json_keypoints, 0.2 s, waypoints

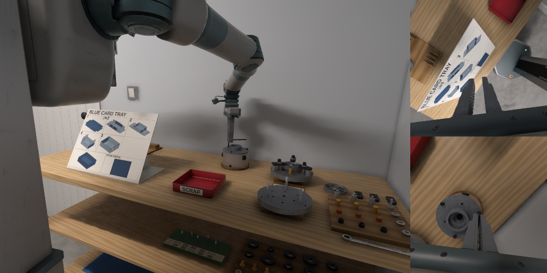R 778 -307 121, 0 0 -100, 92 39 0, 4. L 464 124 391, 0 0 -100, -84 -54 0, 18. Base. Camera -370 -480 390, 94 25 -21, 26 -97 1
{"right": {"points": [777.9, -306.5, 240.7, 766.3, -311.4, 120.7, 788.8, -301.9, 120.6]}, "left": {"points": [464.8, 124.2, 510.6, 448.3, 113.4, 390.7, 480.5, 134.4, 390.5]}, "base": [0.0, 0.0, 0.000]}

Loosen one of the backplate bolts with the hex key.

{"right": {"points": [779.2, -305.4, 241.2, 770.7, -311.4, 121.3, 787.0, -299.9, 121.2]}, "left": {"points": [464.6, 124.2, 510.7, 448.2, 113.3, 390.8, 480.4, 134.3, 390.6]}}
